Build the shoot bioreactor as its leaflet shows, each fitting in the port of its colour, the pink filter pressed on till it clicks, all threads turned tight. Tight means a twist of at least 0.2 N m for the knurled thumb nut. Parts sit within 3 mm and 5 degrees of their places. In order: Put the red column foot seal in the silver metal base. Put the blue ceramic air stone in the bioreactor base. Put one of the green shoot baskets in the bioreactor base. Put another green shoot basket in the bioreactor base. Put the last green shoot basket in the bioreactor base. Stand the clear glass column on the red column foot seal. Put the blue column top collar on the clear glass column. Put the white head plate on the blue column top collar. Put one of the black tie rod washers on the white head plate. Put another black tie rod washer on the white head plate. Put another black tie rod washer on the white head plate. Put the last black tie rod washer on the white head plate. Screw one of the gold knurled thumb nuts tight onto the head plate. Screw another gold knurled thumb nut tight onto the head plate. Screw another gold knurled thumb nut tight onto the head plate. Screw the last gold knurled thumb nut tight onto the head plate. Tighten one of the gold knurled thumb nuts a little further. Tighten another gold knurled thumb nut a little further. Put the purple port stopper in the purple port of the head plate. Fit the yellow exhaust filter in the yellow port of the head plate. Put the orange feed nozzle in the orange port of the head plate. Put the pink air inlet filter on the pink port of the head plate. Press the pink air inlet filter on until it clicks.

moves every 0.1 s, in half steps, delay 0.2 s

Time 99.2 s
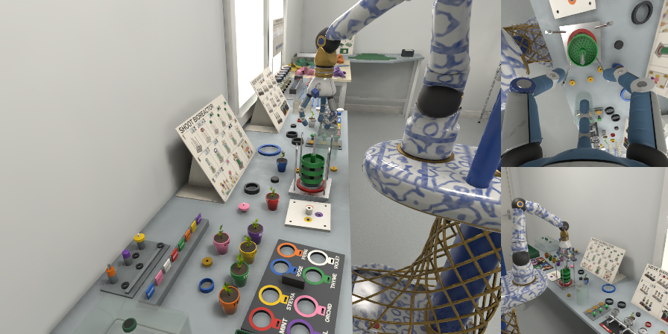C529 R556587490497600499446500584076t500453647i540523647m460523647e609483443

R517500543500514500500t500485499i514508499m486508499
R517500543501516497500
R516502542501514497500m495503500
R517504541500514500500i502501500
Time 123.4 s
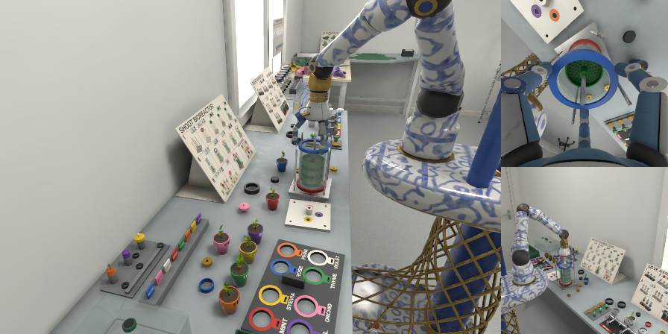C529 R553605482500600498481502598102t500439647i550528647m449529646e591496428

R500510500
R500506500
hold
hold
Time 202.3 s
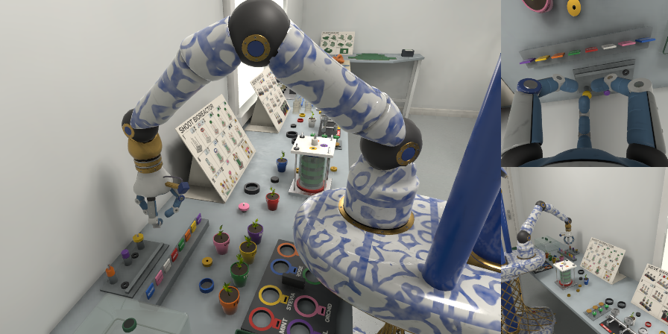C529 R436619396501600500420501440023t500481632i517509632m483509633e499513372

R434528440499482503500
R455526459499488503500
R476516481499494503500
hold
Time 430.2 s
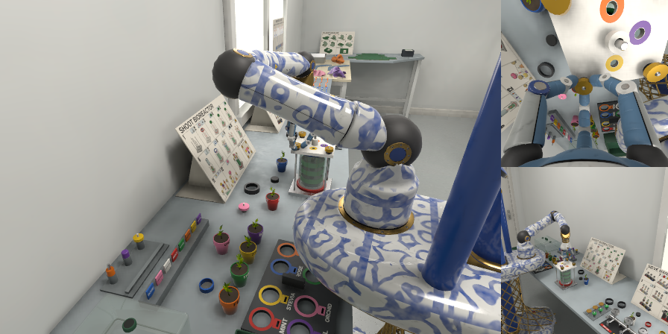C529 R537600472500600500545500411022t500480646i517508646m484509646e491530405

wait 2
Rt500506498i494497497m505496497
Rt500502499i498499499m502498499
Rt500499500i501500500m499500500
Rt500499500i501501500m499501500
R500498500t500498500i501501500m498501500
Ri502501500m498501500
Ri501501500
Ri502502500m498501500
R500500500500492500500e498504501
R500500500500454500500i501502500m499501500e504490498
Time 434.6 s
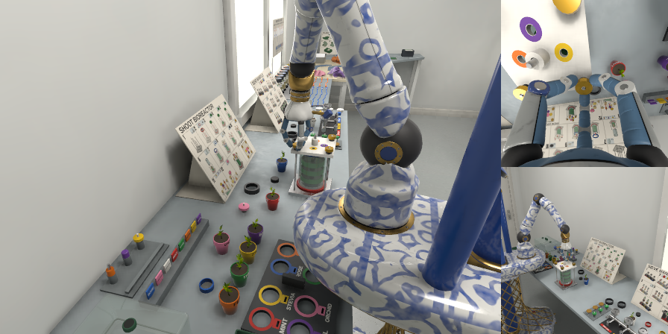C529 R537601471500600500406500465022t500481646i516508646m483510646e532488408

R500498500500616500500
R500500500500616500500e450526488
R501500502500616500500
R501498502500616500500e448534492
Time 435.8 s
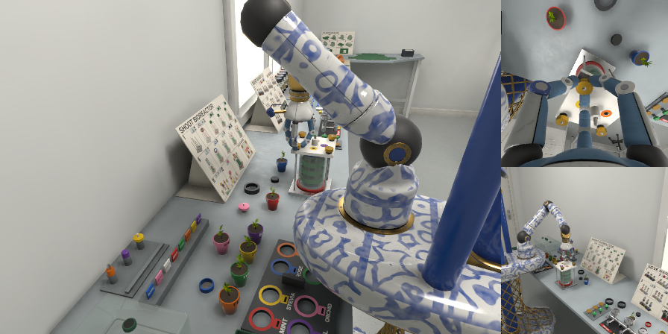C529 R536601472500600500546500589021t500482646i516509646m483510646e505507403

R502500499498618501500
R501498497498618501500e470546503
R503498496500616500500
R503500496500616500500e476546502
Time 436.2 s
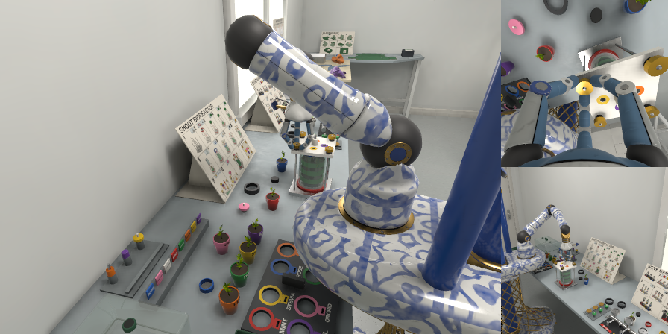C529 R536601472500600500599500515021t500482646i516509646m483510646e496519404

R501500497498616501500m512490494
R501498497498616501500e480544504
R500498496500610500500
R500500496500572500500
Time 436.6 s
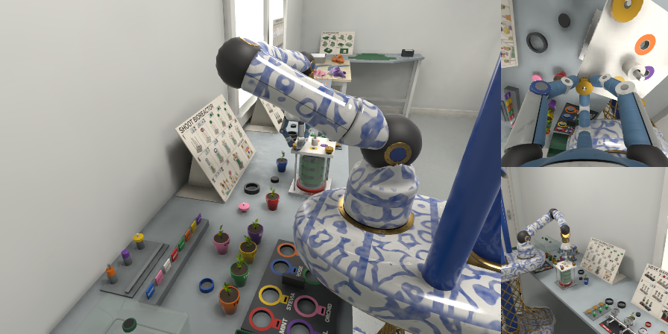C529 R537600472500600500578501437021t500482646i516509647m483510646e492528404

hold
hold
hold
Rt500505498i492498497m506495497
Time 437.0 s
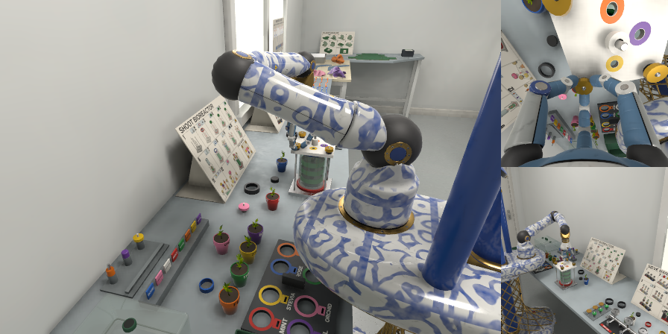C529 R537600472500600501545501411021t500481646i516508647m484509646e491531404

Rt500499500i499500500m500500501
Ri501501500m499500500
Rt500499500i501501500m499501500
Rt500499499i501502499m498501499
Rt500498500i502502500m497502500
Rt500498500i502502500
hold
R501500502500478500500i502501500
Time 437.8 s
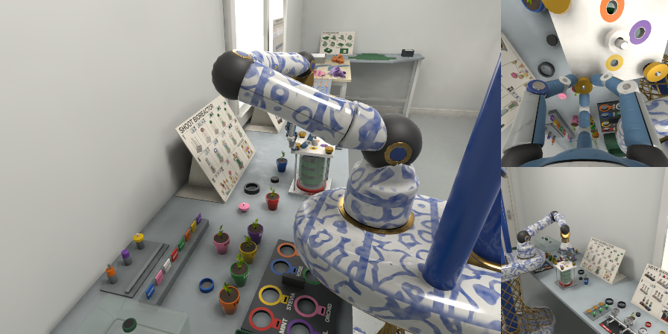C529 R537600471500600501545501411028t500477647i519510647m481511647e491530404

R501500502500436500500i501501500e507482501
R501500502500404500500
R500498500500394500500
R500498500500392500500e518462495
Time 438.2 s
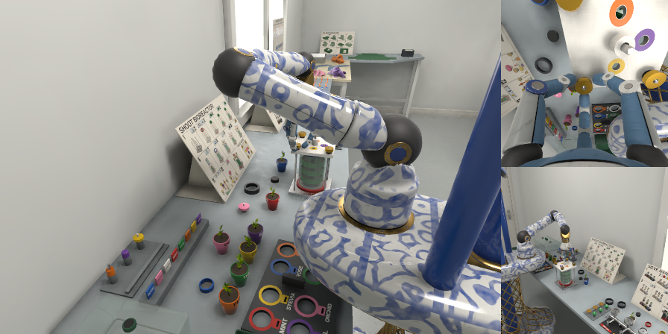C529 R537601472500600501562501421031t500476647i521511647m480511647e491529404

R500498500502392499500
R498500501502394499500
R500500500500394500500e524460498
R500500500500392500500
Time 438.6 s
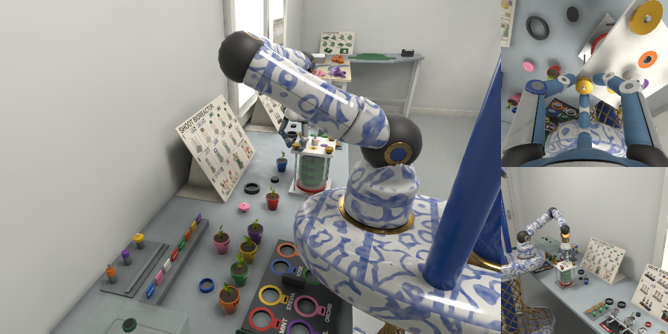C529 R537601472500600500600500496031t500476647i521512647m480512647e496518403

R500500500500392500500e527460499
R500498500502394499500
R501498502500394500500
R501498502500392500500e536460503
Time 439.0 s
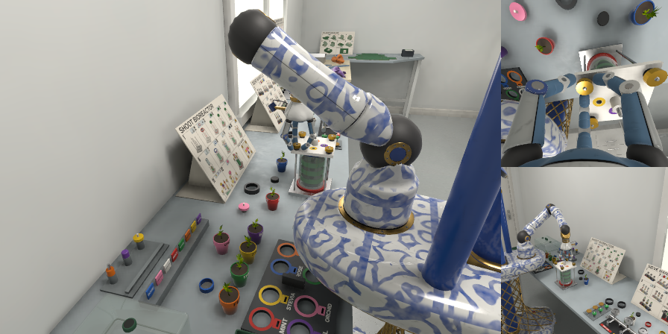C529 R537601472500600500580500559031t500476647i521512647m480512647e501512403

R500500500500392500500
R500500500502416499500
R500498500500458500500
R500500500500488500500
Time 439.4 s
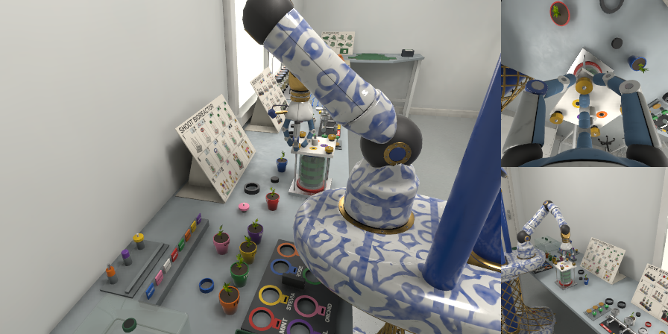C529 R537601472500600500508500600031t500476647i521512647m480512647e510502404

hold
hold
hold
Rt500503500i497498500m503499500
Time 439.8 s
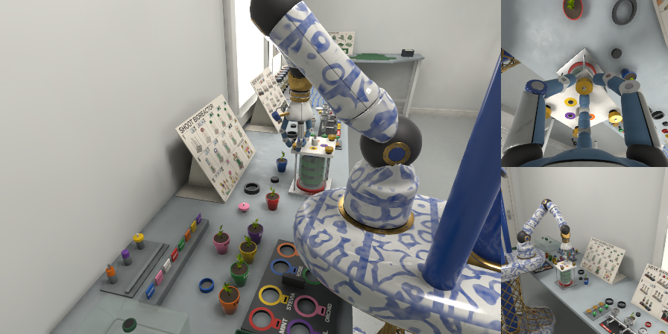C529 R537601472500600500497500600031t500476647i521512647m480512647e511501404

R499498498t500505500i495497500m505497500
Rt500505500
Rt500505500i495497500m505497500
Rt500505498i493496497m507496497
Rt500516492i479488487m521488487
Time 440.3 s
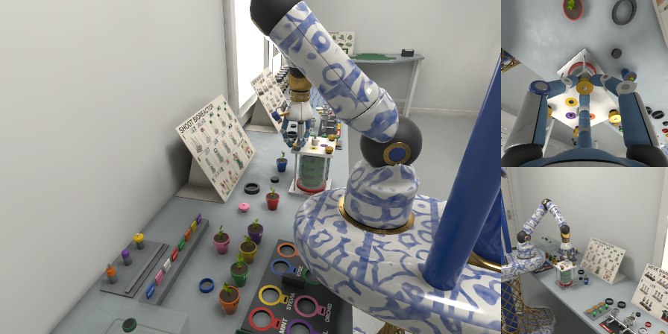C529 R537601472500600500497500600023t500481647i517509648m483510648e511501404

Rt500525484i468482475m532481475
Rt500522488i472484480m528484480
R500500500500502500500t500519490i475486483m525485483
R500498500500508500500t500519490
R500498500500512500500
R500500500500516500500
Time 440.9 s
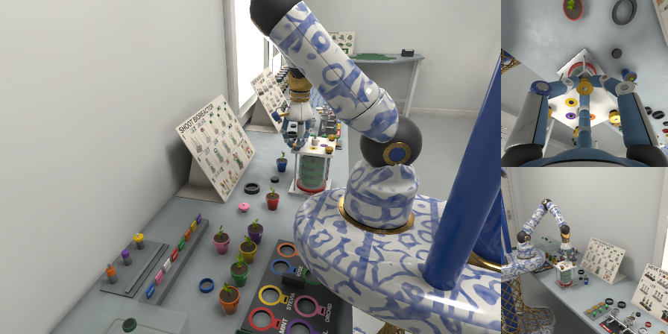C529 R537601472500600500498500600020t500483646i516509646m484509646e510501404

R500498500500518500500
R500498500500516500500t500522487i471485479m528482479e488510499
R500500500500516500500t500524486i468484476m530480476
R500500500500516500500t500527483i465482472m533479472
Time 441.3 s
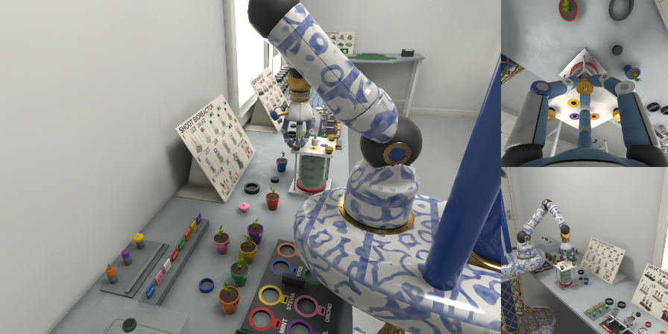C529 R537601472500600500508500600020t500483646i516508646m485510646e509502404

R500498500500518500500
R500498500500518500500
R500498500500518500500m532478473
R500498500500516500500
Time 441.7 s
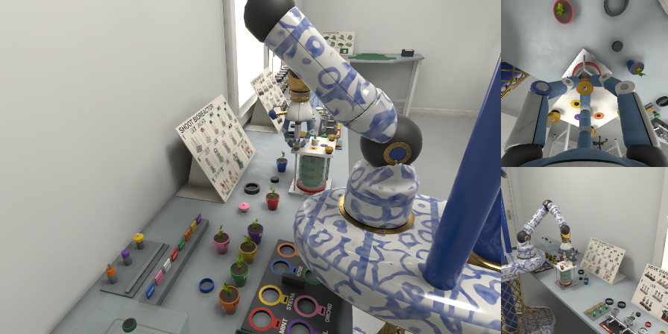C529 R537601472500600500521500598019t500483646i516508646m485510646e507504403

R500498500500516500500
R500498500500516500500i464483473
R500498500500518500500
R500498500500518500500
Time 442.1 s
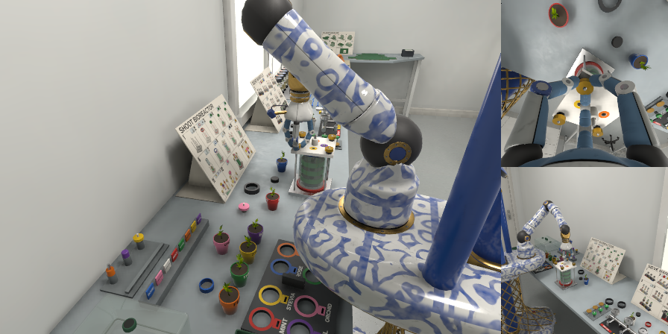C529 R537601472500600500533499595019t500483646i516508646m485510646e506505403

R500498500500516500500e491512500
R500498500500512500500
R500498500500508500500t500526484i464484472m531477473
R500498500500506500500
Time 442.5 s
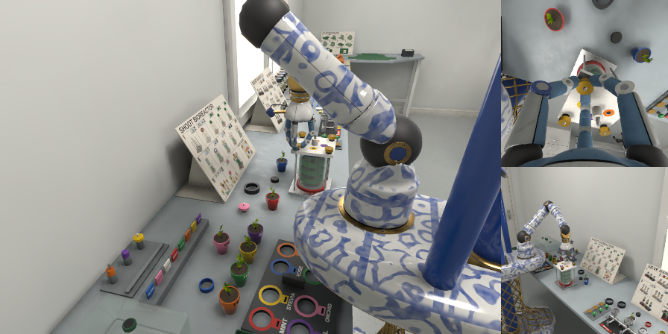C529 R537601472500600500542499591019t500483646i516508646m485510646e505506403

R500498500500506500500
R500498500500506500500
R500498500500506500500
R500498500500508500500
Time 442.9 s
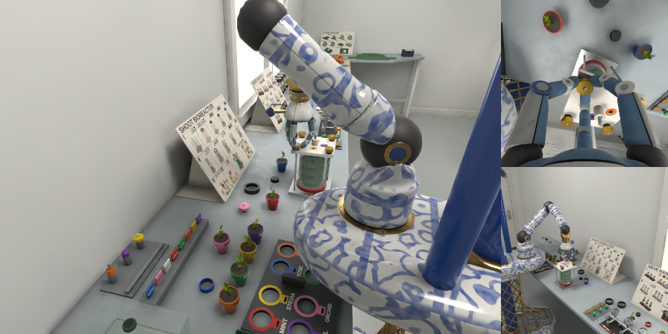C529 R537601472500600501547499588019t500483646i516508646m485510646e504507403

hold
R500498500500506500500
R500498500500506500500
R500498500500508500500
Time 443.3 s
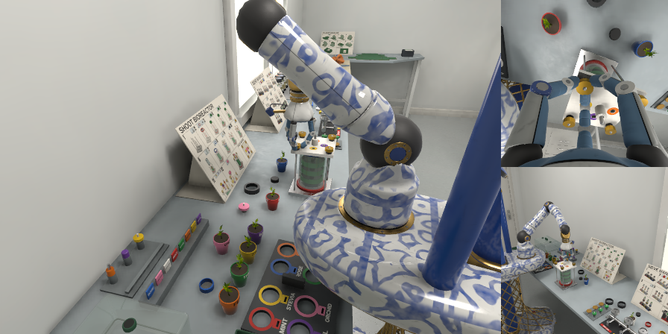C529 R537601472500600501550499587019t500483646i516508646m485510646e504508403

hold
R500498500500506500500
R500498500498508501500
Ri464485472m531477473
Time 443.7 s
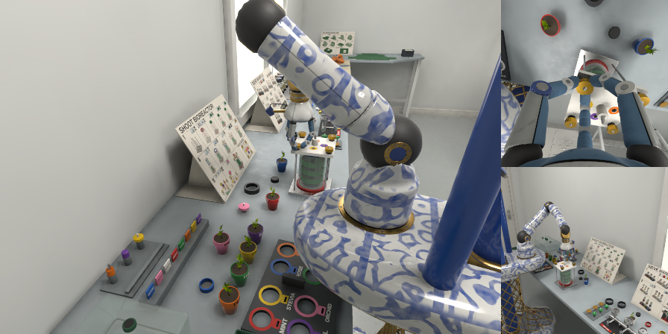C529 R537601472500600501554499584019t500483646i516508646m485510646e504508403

R502500499500506500500
R502498499500506500500
R500498500500508500500
R500500500500508500500
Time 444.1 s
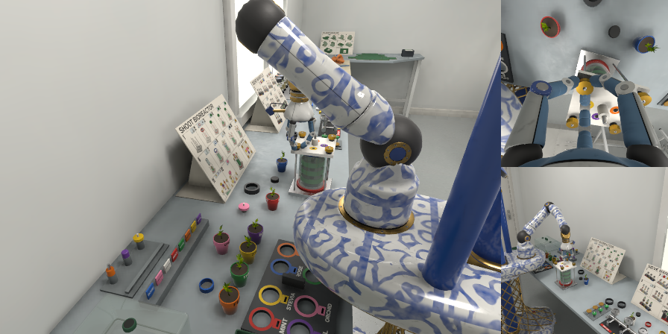C529 R537601472500600500557500582019t500483646i516509646m485510646e504508403

hold
R502498499500506500500
R502498499500506500500
R502498499500506500500
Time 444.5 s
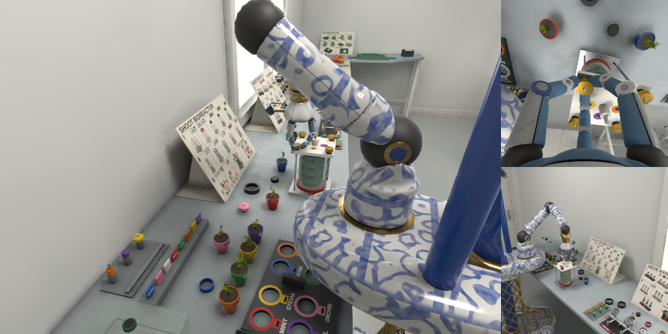C529 R536601472500600500560500580019t500483646i515509646m485510646e503509403

R502498499500506500500
R500498500500508500500
R500498500500508500500
R502498499500506500500
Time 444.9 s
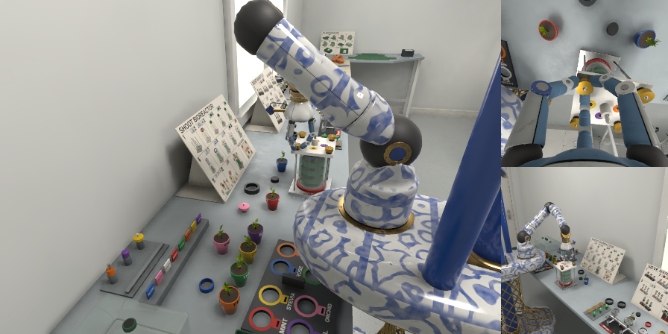C529 R537601472500600500563500577019t500483646i516509646m485510646e503509403

R502498499500506500500
R502500499500506500500
R502498499500506500500
R502498499500508500500
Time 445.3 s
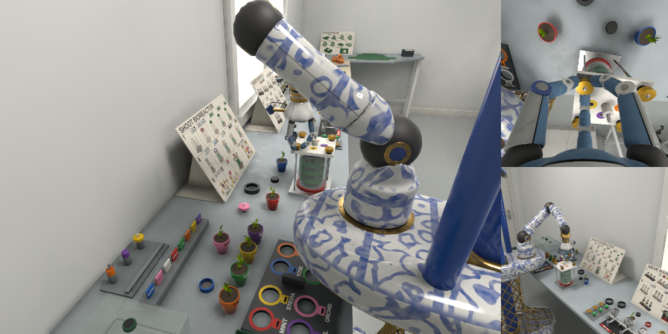C529 R537601472500600500567500575019t500483646i516509646m485510646e503509403

R500500500500508500500e494508501
R500498500500506500500e494508501
R502498499500506500500e496506500
R502500499500508500500
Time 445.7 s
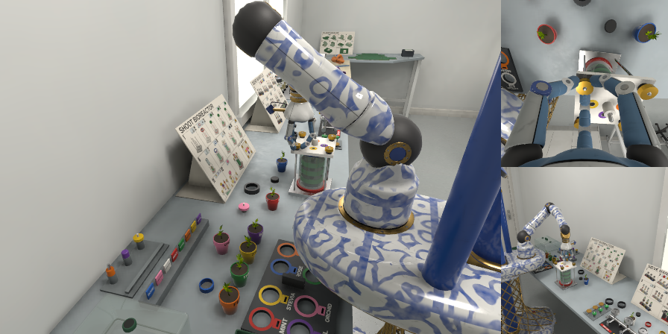C529 R536601472500600500570500572019t500483646i516509646m485510646e502510403

R502498499500508500500
R502498499500506500500
R502500499500506500500
R500500500500500500500
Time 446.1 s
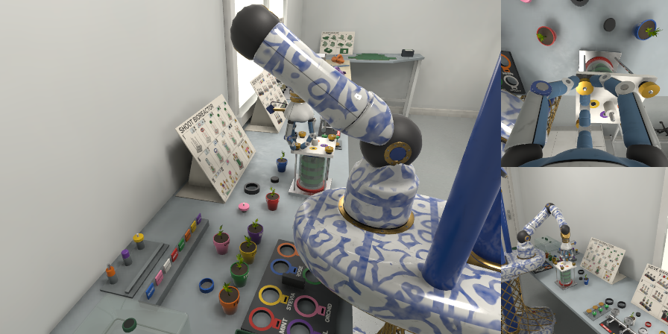C529 R537601472500600500572500569019t500483646i516509646m485510646e501511403

hold
hold
hold
hold
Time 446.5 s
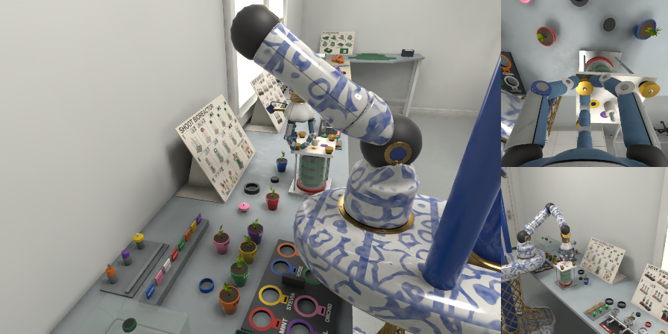C529 R536601472500600500572500569019t500483646i515509646m485510646e501511403

R502498499500504500500
R502500499500508500500
R502500499500510500500
R502498499500510500500
R502500499500508500500i463486472m531476472
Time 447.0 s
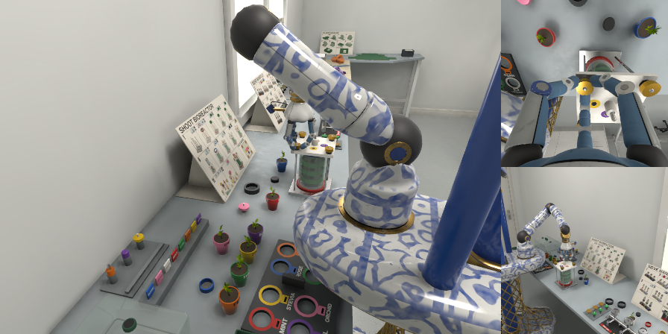C529 R537601472500600501575500566019t500483646i516509646m485510646e501511403

R502500499500508500500
R502500499500510500500
R502500499500510500500
R502498499500510500500
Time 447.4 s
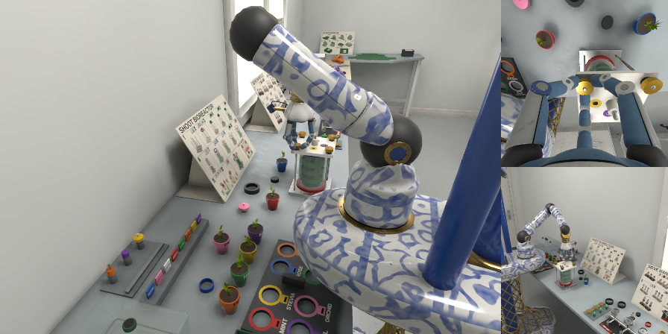C529 R537601472500600501578500563019t500483646i516509646m485510646e501512403

R502500499500510500500
R502500499500508500500
hold
R502500499498504501500
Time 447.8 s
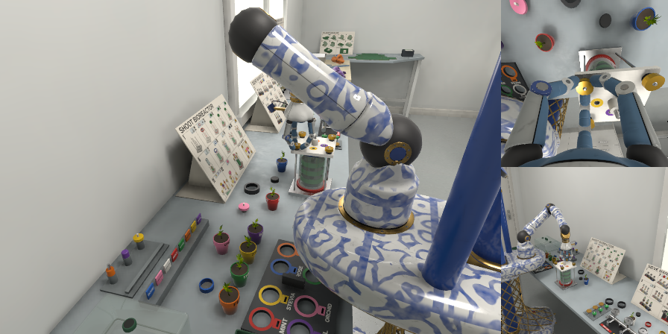C529 R537601472500600501582499558019t500483646i516509646m485510646e500512403

hold
R502500499500504500500
R502498499500506500500
hold
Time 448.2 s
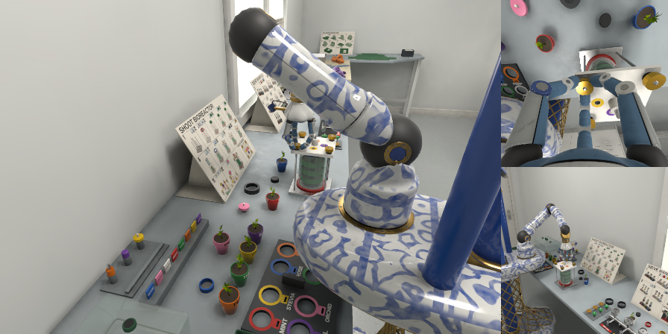C529 R537601472500600500583500556019t500483646i516509646m485510646e500512403

R502500499500504500500
R502500499500504500500
R502500499500504500500
R502500499500504500500
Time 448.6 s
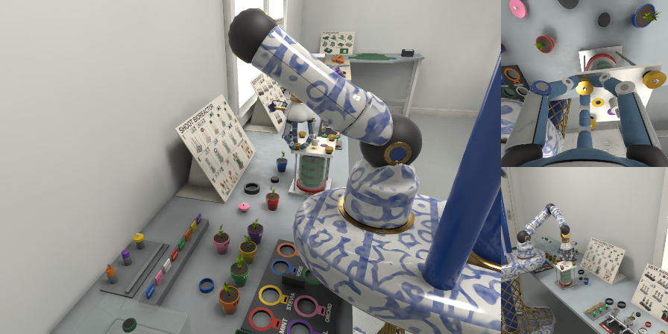C529 R537601472500600501584500554019t500483646i516509646m485510646e500513403

R502500499500504500500m530475473
R502500499500504500500
R502500499500506500500
hold
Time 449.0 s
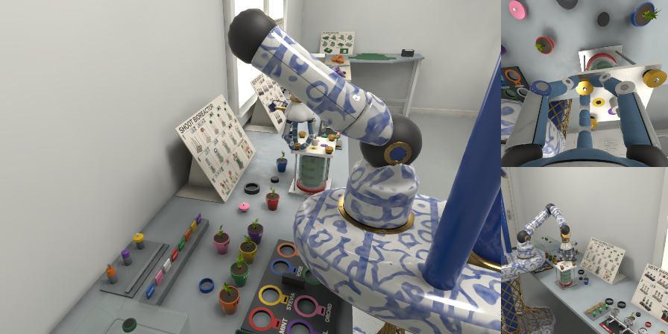C529 R537601472500600501585500553019t500483646i516509646m485509646e500513403

R502500499500504500500
R502500499500504500500
hold
R502500499500504500500
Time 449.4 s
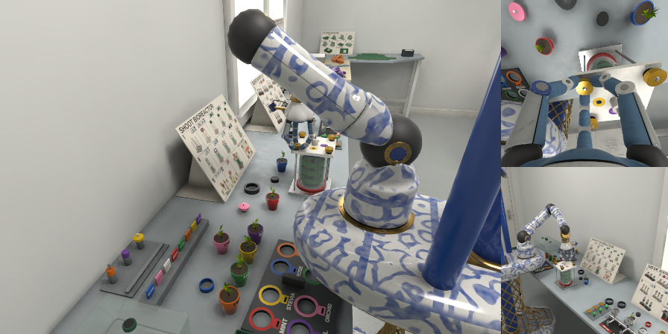C529 R537601472500600501586500551019t500483646i516509646m485509646e500513403

R502500499500506500500
hold
R502500499498504501500
R502500499498504501500
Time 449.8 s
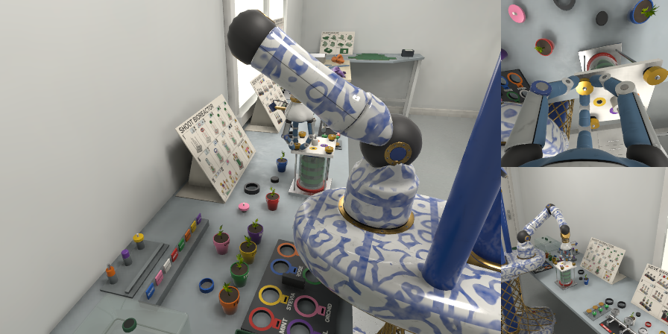C529 R537601472500600501587500549019t500483646i516509646m485509646e500513403

R502500499500506500500
hold
R502500499500504500500
R502500499500504500500
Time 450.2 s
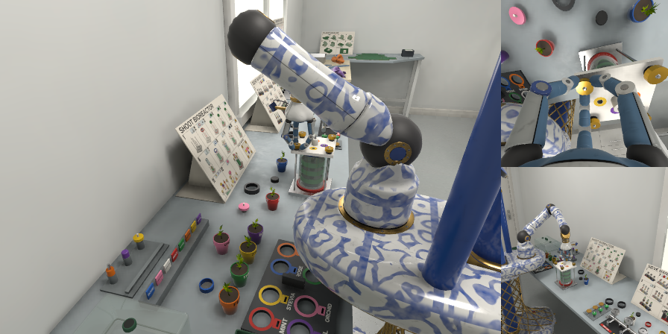C529 R537601472500600501588500547019t500483646i516509646m485509646e500513403

Re494510501
R502500499499504498500
R502500499499506498500
hold
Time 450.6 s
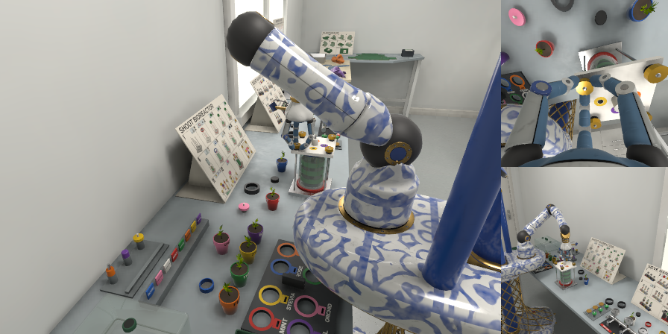C529 R537601472500600501589500546019t500483646i516509646m485509646e499515403

R502500499500504500500
R502500499500504500500
hold
R502500499500506500500
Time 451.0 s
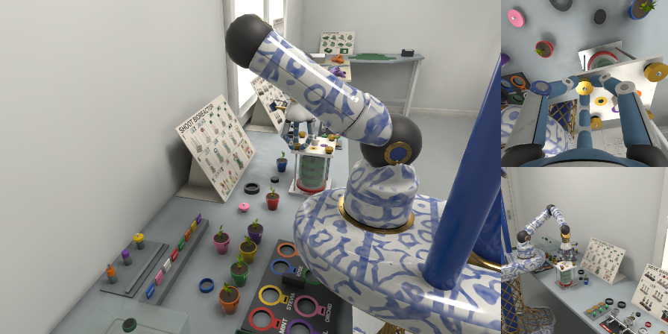C529 R537601472500600501590499544019t500483646i516508646m485509646e499515403

Rt501526484i462487472
hold
R502500499498504501500
R502500499498506501500
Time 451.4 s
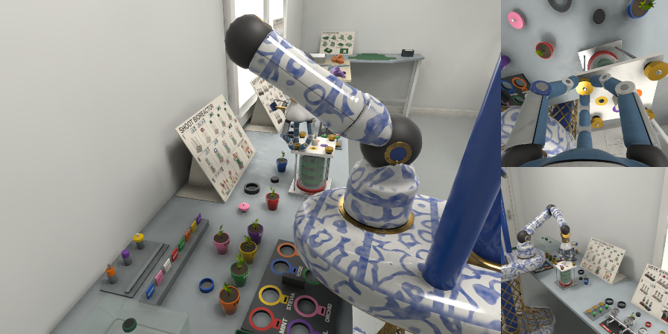C529 R537601472500600501591499542019t500483646i516509646m485509646e498515403

R502500499500506500500
hold
R502500499500504500500
R502500499500508500500
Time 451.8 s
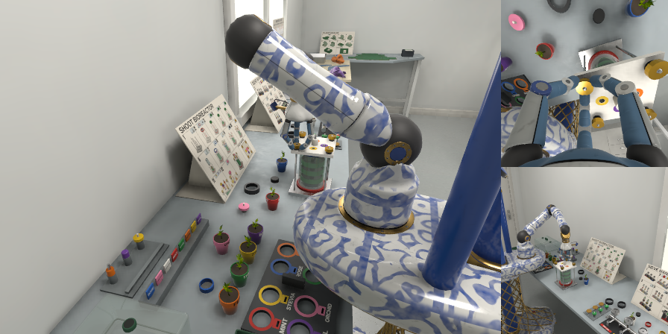C529 R537601472500600501591500540019t500483646i516509646m485509646e498515403

R502500499500510500500
R502500499500510500500
R502500499500510500500
R502500499500510500500
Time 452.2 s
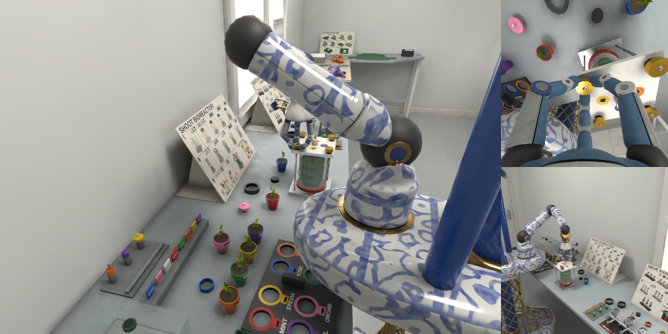C529 R537601472500600501593500536019t500483646i516509646m485509646e498515403

R502500499500510500500
R500500500500498500500
hold
hold
